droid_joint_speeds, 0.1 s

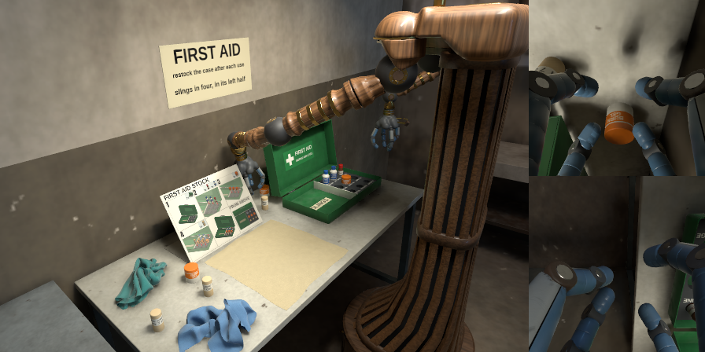R joints 103 91 -126 126 67 -61 -9, 348 -551 989, 0 0 -100, 79 62 0, 52, tips 0 -19 179, 52 0 179, 0 52 179, -17 0 179. L joints 24 62 -88 50 81 -71 -118, 804 131 890, -7 -24 -97, 79 58 -20, 64, tips 0 42 179, 42 0 179, 0 -42 179, -41 0 179. Torso joints 529. Base. Camera -279 1429 1678, 56 -73 -40, -81 -59 -5

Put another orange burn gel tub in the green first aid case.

[0.00, 0.00, 0.00, 0.00, 0.00, 0.00, 0.00, 0.73, 0.000, 0.000, 0.000, 0.000, 0.000, 0.000, 0.000, 0.000, 0.000, 0.000, 0.000, 0.000, -0.11, -0.08, 0.12, -0.06, 0.02, 0.09, 0.13, 0.67, 0.000, 0.000, 0.000, 0.000, 0.000, 0.000, 0.000, 0.000, 0.000, 0.000, 0.000, 0.000, 0.000, 0.000, 0.000, 0.00]
